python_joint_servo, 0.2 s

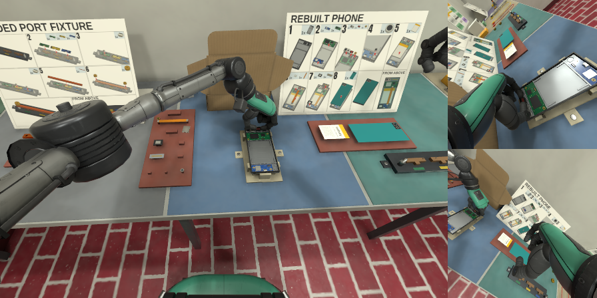R joints 134 95 -103 122 -91 76 -161, 434 -358 290, -1 0 -100, 98 17 -1, 24, tips 17 20 106, 16 73 108, 6 44 74, -10 40 66, -21 39 59. L joints 77 1 -76 47 92 -61 -50, 566 -107 28, -1 5 -100, -6 100 5, 4, tips 18 -32 106, 18 -58 108, 7 -44 69, -10 -41 61, -22 -41 55. Torso joints 231. Base. Head 0 45. Camera 140 0 494, 60 0 -80, 0 -100 0
right.servo_j([2.339, 1.663, -1.796, 2.135, -1.596, 1.331, -2.816])
right.gripper.move(0.024)
right.move_thumb(0.017, 0.020, 0.106)
right.move_index(0.016, 0.073, 0.108)
right.move_middle(0.006, 0.044, 0.074)
right.move_ring(-0.010, 0.040, 0.066)
right.move_little(-0.021, 0.039, 0.059)
left.servo_j([1.343, 0.018, -1.334, 0.819, 1.598, -1.064, -0.866])
left.gripper.move(0.004)
left.move_thumb(0.018, -0.032, 0.106)
left.move_index(0.018, -0.058, 0.108)
left.move_middle(0.007, -0.044, 0.069)
left.move_ring(-0.010, -0.041, 0.061)
left.move_little(-0.022, -0.041, 0.055)
torso.move(0.231)
base.move(0.000, 0.000, 0.000)
head.move(0.000, 0.785)

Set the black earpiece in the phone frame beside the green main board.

right.move_index(0.016, 0.074, 0.108)
left.gripper.move(0.002)
left.move_thumb(0.018, -0.033, 0.106)
left.move_index(0.018, -0.057, 0.108)
left.move_middle(0.007, -0.043, 0.069)
left.move_little(-0.021, -0.041, 0.055)
head.move(0.001, 0.783)
